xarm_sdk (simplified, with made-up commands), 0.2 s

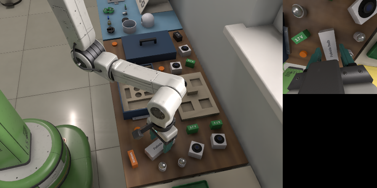R 549 -289 44, 0 0 -100, 43 -90 0, 56. Base. Camera 404 -672 832, 13 61 -78, 97 -24 -2
arm.set_servo_cartesian([549.2, -288.5, 43.9, -180.0, 0.1, 25.6])
arm.set_gripper_position(506)
base.move(0.0, 0.0, 0.0)

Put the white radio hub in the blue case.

arm.set_servo_cartesian([548.9, -288.1, 33.0, -180.0, 0.1, 25.6])
